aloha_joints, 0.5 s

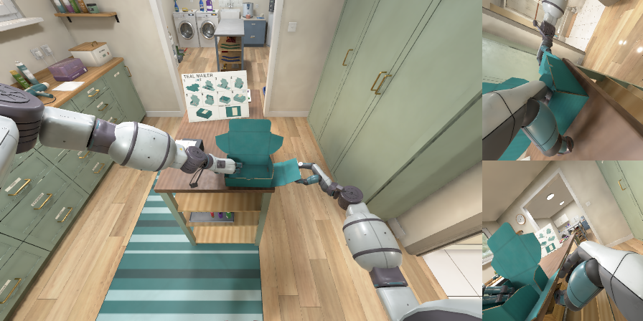R joints 7 26 1 89 101 -42 -10, 638 -255 879, 21 91 -36, 97 -15 19, 28, tips 21 34 153, 30 82 154, 6 82 155. L joints 97 37 -132 101 -14 -11 54, 676 69 874, 60 -2 -80, 2 100 -2, 62, tips 21 -19 153, 28 -108 155, 6 -96 154. Torso joints 567. Base. Head 0 47. Camera 107 1 1547, 68 0 -73, 0 -100 0
[1.700, 0.650, -2.300, 1.758, -0.249, -0.187, 0.937, 0.52, 0.021, -0.019, 0.153, 0.028, -0.108, 0.155, 0.006, -0.096, 0.154, 0.127, 0.459, 0.014, 1.561, 1.769, -0.733, -0.182, 0.23, 0.021, 0.034, 0.153, 0.030, 0.082, 0.154, 0.006, 0.082, 0.155, 0.567, 0.000, 0.000, 0.000, 0.001, 0.821]

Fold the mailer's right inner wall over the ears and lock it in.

[1.717, 0.624, -2.332, 1.752, -0.232, -0.198, 0.936, 0.50, 0.021, -0.019, 0.153, 0.036, -0.101, 0.155, 0.006, -0.096, 0.154, 0.132, 0.460, 0.013, 1.563, 1.768, -0.732, -0.180, 0.23, 0.021, 0.034, 0.153, 0.030, 0.082, 0.154, 0.006, 0.082, 0.155, 0.566, 0.000, 0.000, 0.000, 0.000, 0.821]
